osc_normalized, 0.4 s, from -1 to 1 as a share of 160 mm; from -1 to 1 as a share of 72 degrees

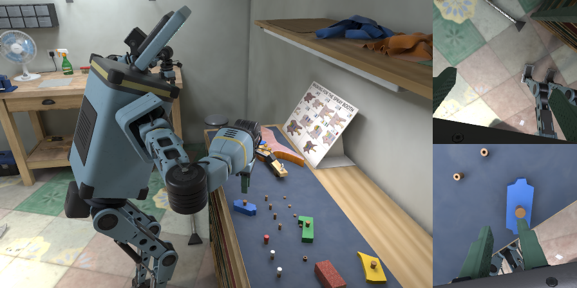R 283 -445 100, 1 -1 -100, -73 -68 0, 29. L 374 415 191, 1 0 -100, -2 -100 0, 110. Base. Camera -233 -1136 711, 45 77 -46, 86 -51 -2

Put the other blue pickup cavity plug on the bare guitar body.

[-0.072, -0.070, -0.107, 0.000, 0.000, 0.000, 0.47, 0.000, 0.000, 0.000, 0.000, 0.000, 0.000, -1.00, 0.000, 0.000, 0.000]
